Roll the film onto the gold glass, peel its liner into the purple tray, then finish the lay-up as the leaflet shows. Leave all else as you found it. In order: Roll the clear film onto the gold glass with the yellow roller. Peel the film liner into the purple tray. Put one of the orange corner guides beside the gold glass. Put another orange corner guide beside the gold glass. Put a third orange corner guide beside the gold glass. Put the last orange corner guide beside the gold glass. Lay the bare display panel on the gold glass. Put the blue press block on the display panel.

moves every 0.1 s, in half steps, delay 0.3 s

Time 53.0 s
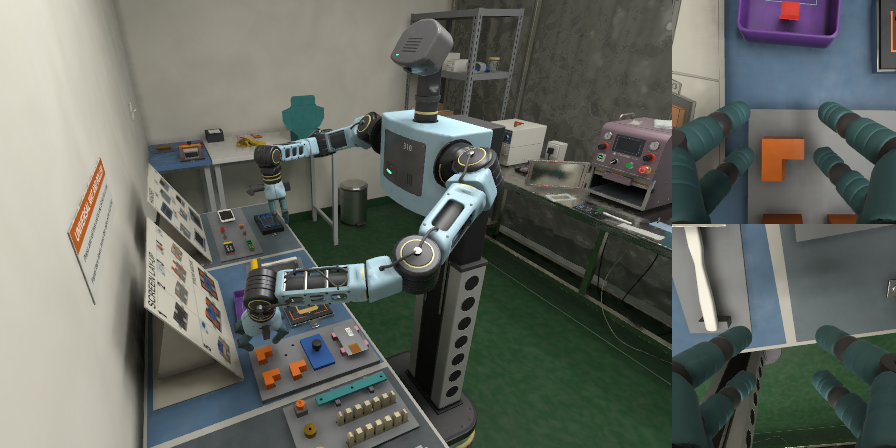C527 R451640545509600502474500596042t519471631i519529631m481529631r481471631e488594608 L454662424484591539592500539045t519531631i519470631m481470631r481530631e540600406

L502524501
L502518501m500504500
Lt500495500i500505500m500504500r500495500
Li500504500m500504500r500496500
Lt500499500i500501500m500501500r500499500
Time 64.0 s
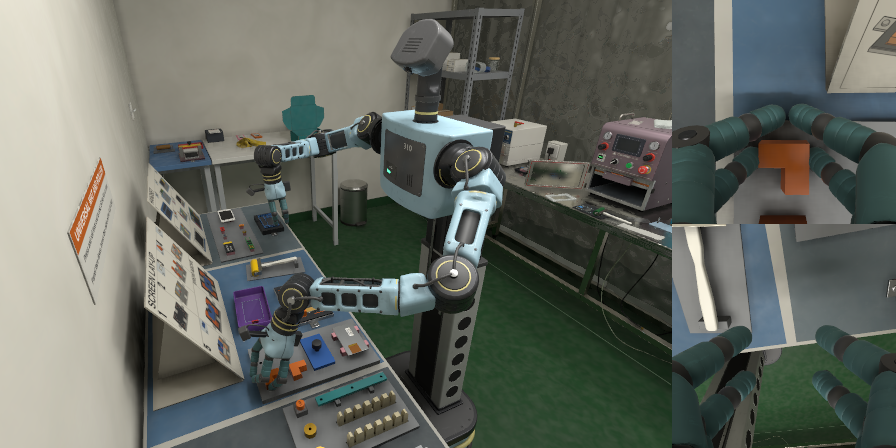C527 R451640545509600502474500596042t519471631i519529631m481529631r481471631e488594608 L459668399461591483461501592000t519509626i519496623m481477630r481524630e556608401

L501496498m500504500
L501492498m500505500r500495500
L501482498r500494499
L502472501m500506499
L503462508r500493498
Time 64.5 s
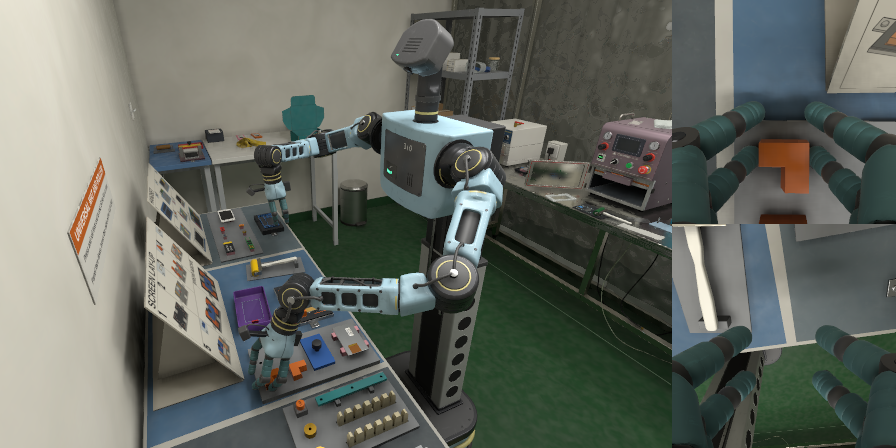C527 R451640545509600502474500596042t519471631i519529631m481529631r481471631e488594608 L459668399461591483461501592026t519521631i519479631m481475632r481525632e556607401

L504458517m500507498
L501460538r500492498
L501464562m500508497e485494504
L501472592r500492497e477502512
L500480618m500509497r500491497
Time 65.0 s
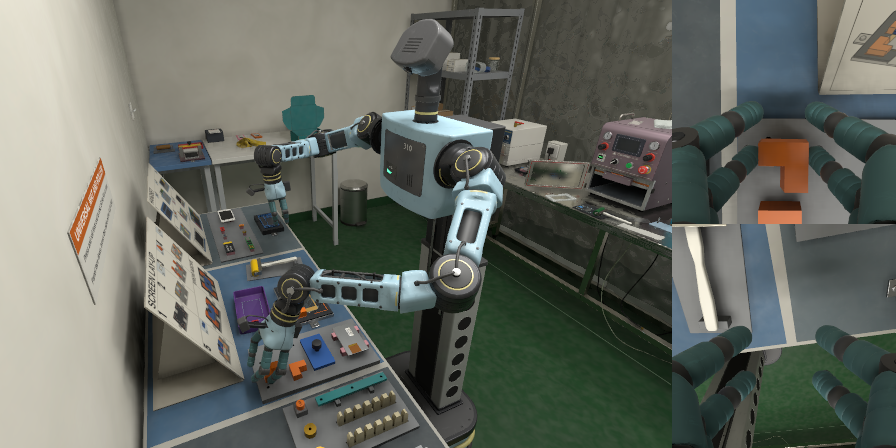C527 R451640545509600502474500596042t519471631i519529631m481529631r481471631e488594608 L459662400461591483461501592027t519522631i519478631m481475632r481524632e556606400

L499488635
L500492644m500510497r500490497
L499496646
L501498647500498500500m500511497e448522558
L500500649r500489497e446520564
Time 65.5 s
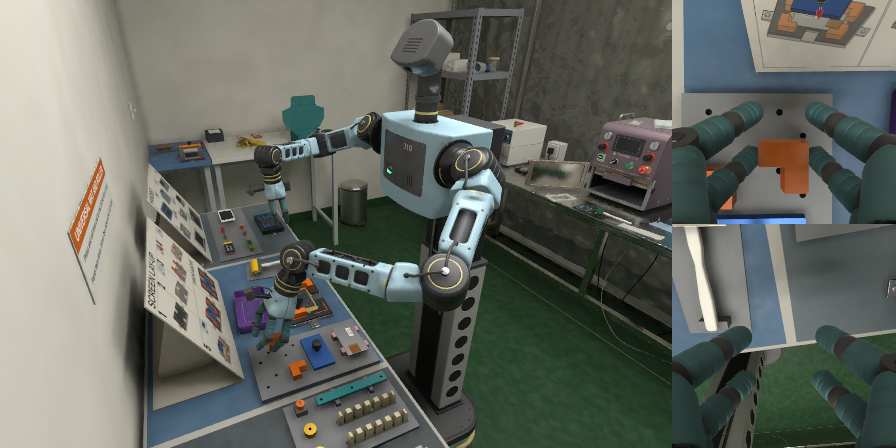C527 R451640545509600502474500596042t519471631i519529631m481529631r481471631e488594608 L458657423461591483461501592027t519522631i519478631m481476631r481524631e551608404

L501500647e443518569
L500500649m500512497r500488497e445518576
L501502647e446516583
L501506642502500501500m500513497e450514587
L501514632r500487496e463520593
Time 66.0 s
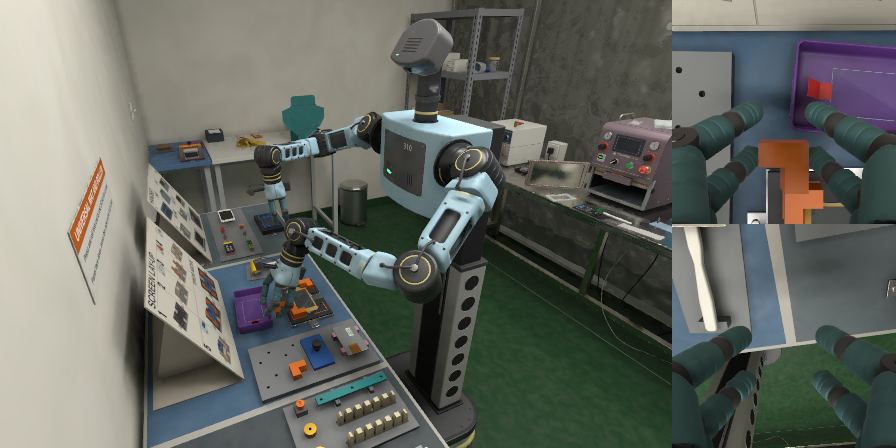C527 R451640545509600502474500596042t519471631i519529631m481529631r481471631e488594608 L458657453461591482460501592027t519522631i519478631m481476631r481524631e541613417

L503520608m500514497e478526589
L502524584r500486496e489524574
L503522554e499520552
L502518529m500515496e503516534
Lr500485496
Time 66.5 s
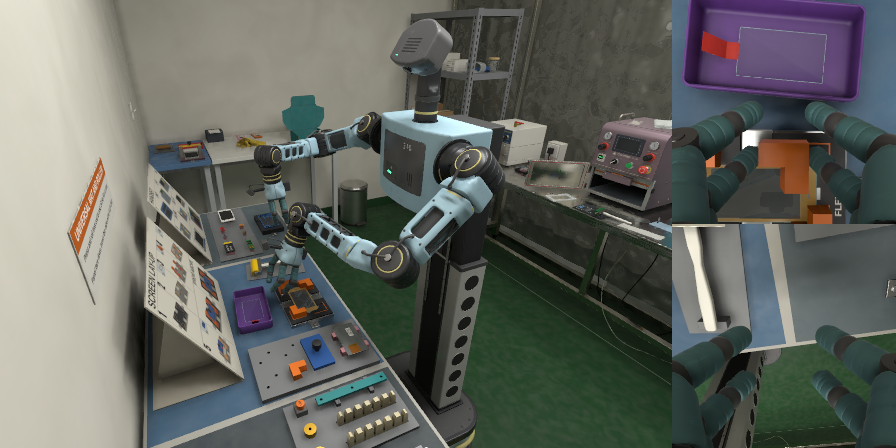C527 R451640545509600502474500596042t519471631i519529631m481529631r481471631e488594608 L457660476461591482460501592027t519522631i519478631m481476632r481524631e534616431

hold
L504502500m500516495
Lr500484496
hold
L503498499m500517495
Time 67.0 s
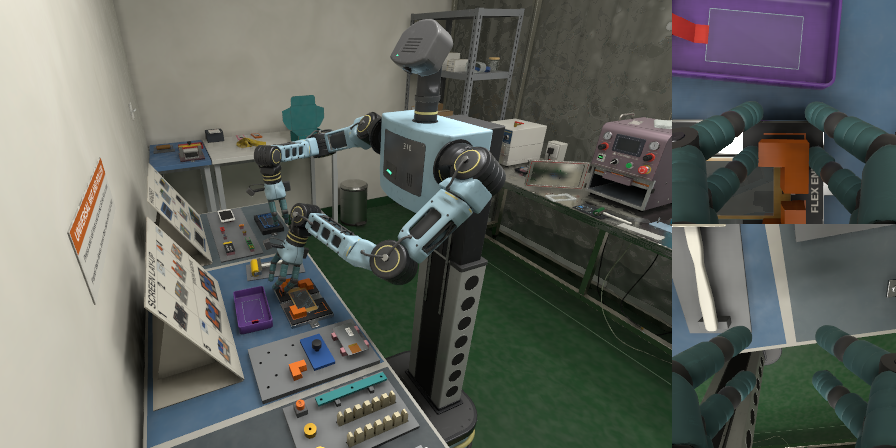C527 R451640545509600502474500596042t519471631i519529631m481529631r481471631e488594608 L457663481461591483460500592027t519522631i519478631m481476632r481524631e534619438

Lr500483495
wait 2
L502498496m500518494r500482494
hold
Lr500481494
L503498499m500519494
hold
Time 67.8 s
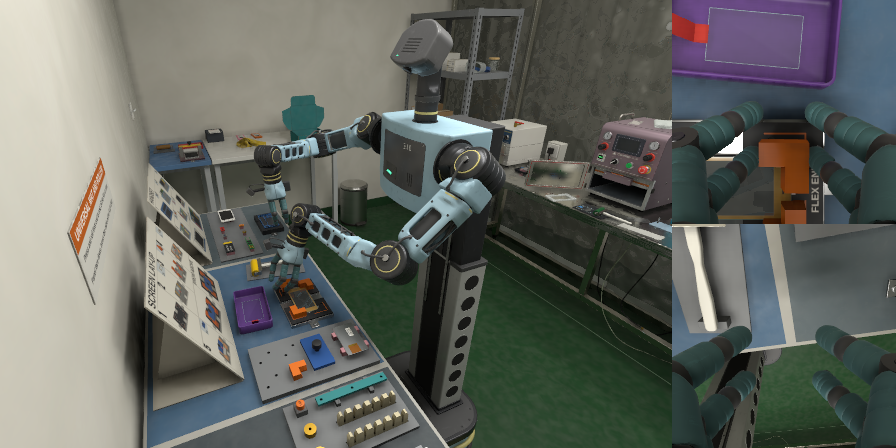C527 R451640545509600502474500596042t519471631i519529631m481529631r481471631e488594608 L457663481461591483460500592027t519522631i519478631m481476632r481524632e534619438

Lr500480493
Lm500520493
L503500499
L503504499500498500500r500479493
L501510498
L500518500501498498500m500521492
L502520501
L502518501r500478492
L503512499m500521492e507508510
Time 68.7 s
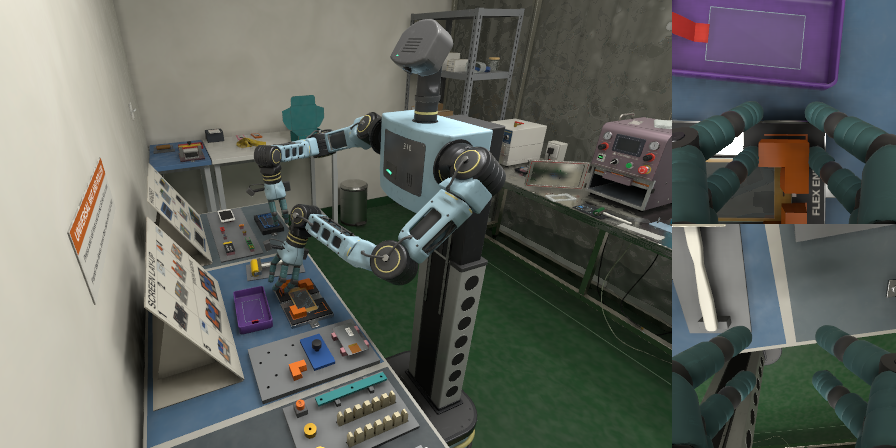C527 R451640545509600502474500596042t519471631i519529631m481529631r481471631e488594608 L457664481461591482460500591027t519522631i519478631m481476632r481524631e534619438

Lm500522492
Lr500477492
L503500499
hold
Lm500523491r500477491
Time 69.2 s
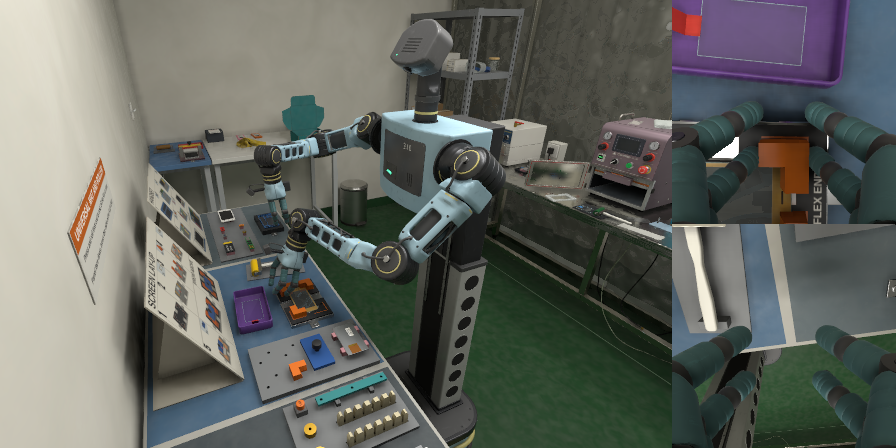C527 R451640545509600502474500596042t519471631i519529631m481529631r481471631e488594608 L457667481462591483460501591027t519522631i519478631m481476631r481524631e535620439

Lr500476491
Lt500513500i500487500m500511495r500489495
Lt500517500i500483500m500504496r500495496
Lm500502497r500498497
Lm500499498r500500498
Lm500497499r500503499
Lm500495500r500505500
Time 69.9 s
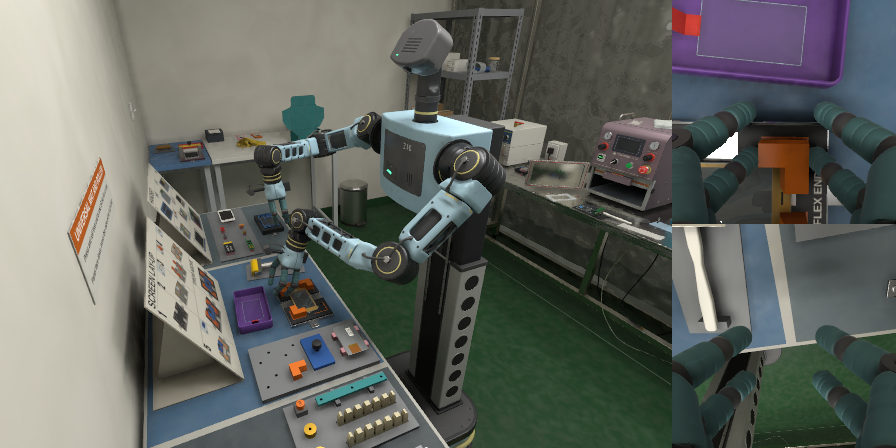C527 R451640545509600502474500596042t519471631i519529631m481529631r481471631e488594608 L457667481462591483459500591045t519531631i519470631m481476630r481524630e535621440

Lm500493501r500507500
Lm500490502r500510502
Lm500491502r500509502
hold
hold
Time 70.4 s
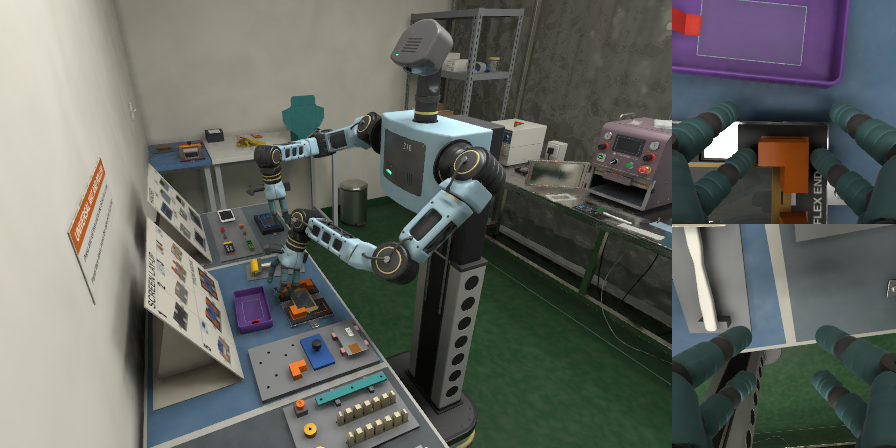C527 R451640545509600502474500596042t519471631i519529631m481529631r481471631e488594608 L457667481462591483459500591060t519538631i519462631m481469629r481530629e535621440

Lr500502500
L503496499
L503492499
L503484497
L504476495
L505468483
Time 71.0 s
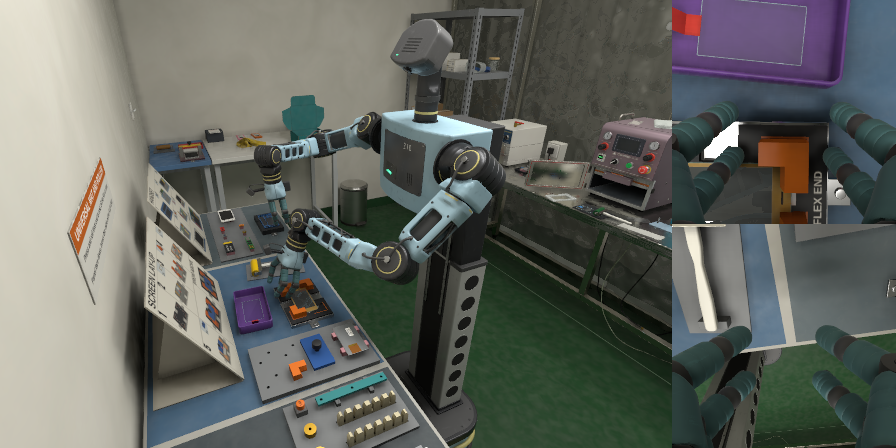C527 R451640545509600502474500596042t519471631i519529631m481529631r481471631e488594608 L457667481462591483459500591060t519538631i519462631m481462631r481538631e535621440

L510462463
L515460437t500495500i500505500m500505500r500495500
L522466409
L528474388t500495500i500505500m500505500r500495500e542494416
L529482371t500495500i500505500m500505500r500495500e552492407
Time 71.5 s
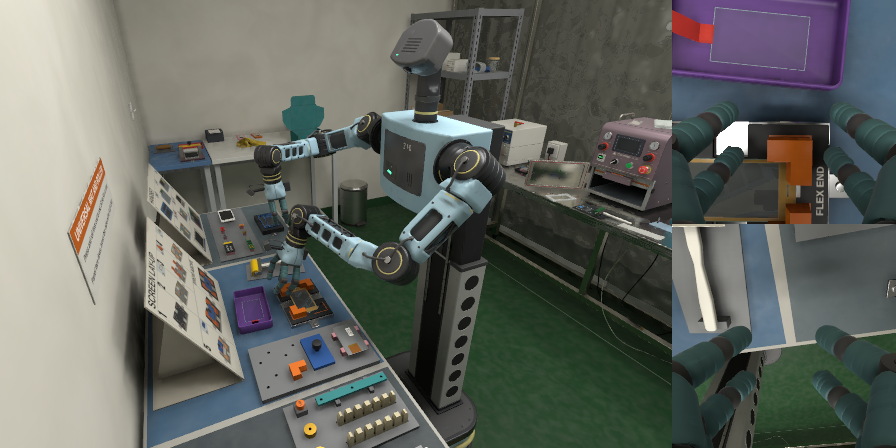C527 R451640545509600502474501596042t519471631i519529631m481529631r481471631e488594608 L458662478462591483459500591060t519538631i519462631m481462631r481538631e536620435

L530490362t500494500i500508499m500509499r500491499e559488406
L532494359500502500500t500498500i500503500m500502500r500497500e566486411
L532498357t500493499i500511498m500512498r500489498e570482415
L534498358t500501500i500499500m500498500r500502500e571476422
L532498357e571472429
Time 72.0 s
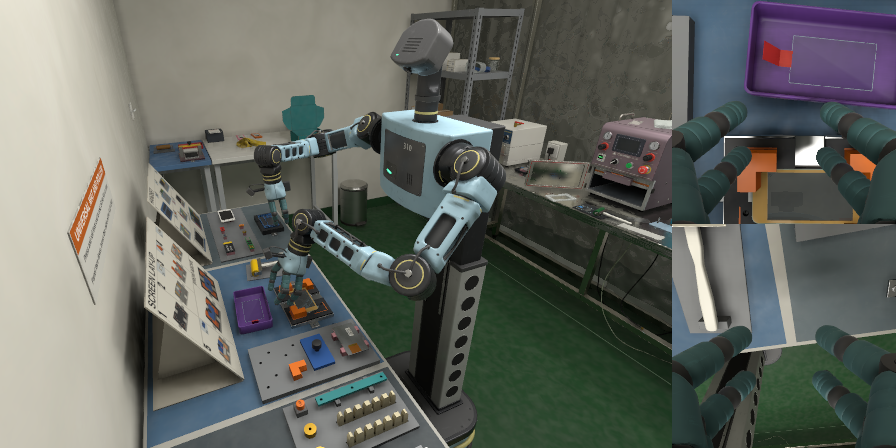C527 R451640545509600502474501596042t519471631i519529631m481529631r481471631e488594608 L463657455462591483460500591044t519530631i519470631m481471631r481530631e547619418

L532498357i500495501r500505501e570470435
L533502361e567468442
L530504367e562468449
L527508383
L522512405499502502500
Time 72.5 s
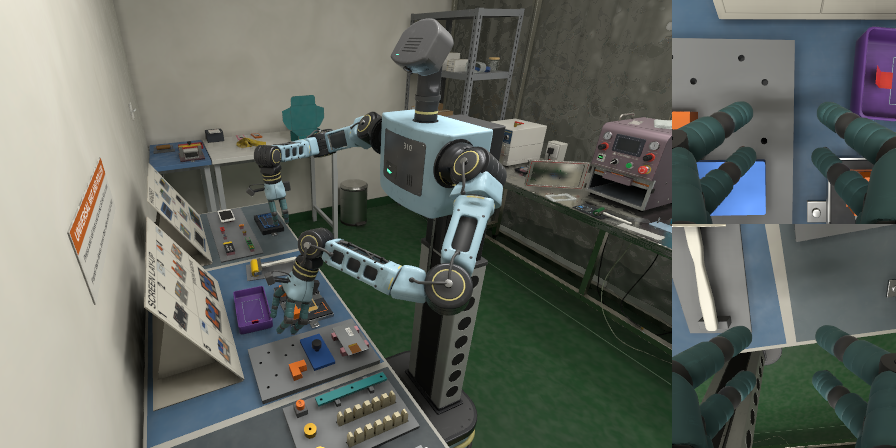C527 R451640545509600502474501597042t519471631i519529631m481529631r481471631e488594608 L468657430462591484461500592043t519530631i519471630m481471631r481529631e558615406

L516516433
L511516461
L506514481
hold
hold
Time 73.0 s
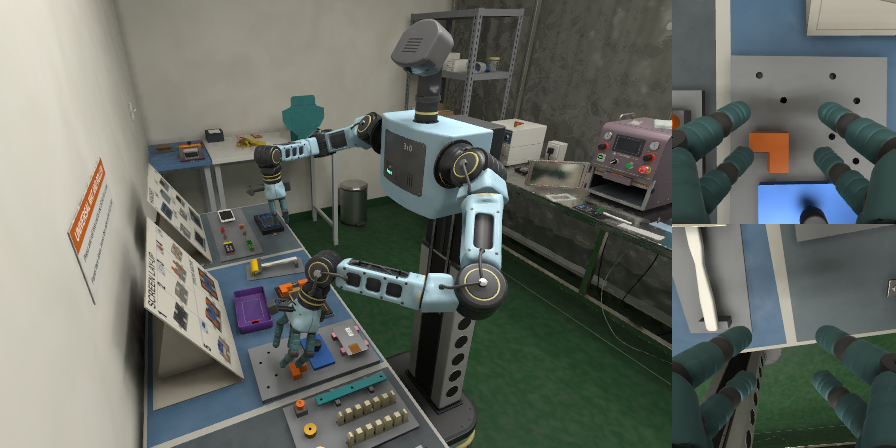C527 R451640545509600502474500596042t519471631i519529631m481529631r481471631e488594608 L473659408461591484461499592044t519530631i519470631m481470631r481530631e569610398

hold
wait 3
L503500503
hold
hold
hold
